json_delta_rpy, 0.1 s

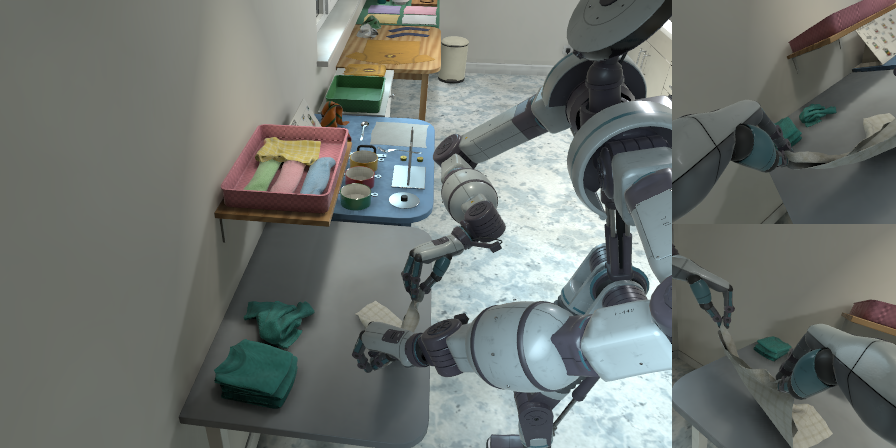R 430 148 929, 26 38 -89, 92 20 35, 0, tips 20 53 153, 29 66 155, 6 62 155. L 514 400 936, 20 -24 -95, -91 31 -27, 0, tips 17 -57 152, 32 -63 155, 3 -65 156. Base. Camera 456 1285 1892, 13 -82 -56, -99 -15 -1

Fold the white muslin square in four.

{"right": {"position": {"x": 3.7, "y": -3.4, "z": 8.2}, "rotation": {"roll": 0.7, "pitch": 2.2, "yaw": -0.2}}, "left": {"position": {"x": -2.2, "y": -1.0, "z": 8.4}, "rotation": {"roll": 0.4, "pitch": 0.8, "yaw": -0.1}}}
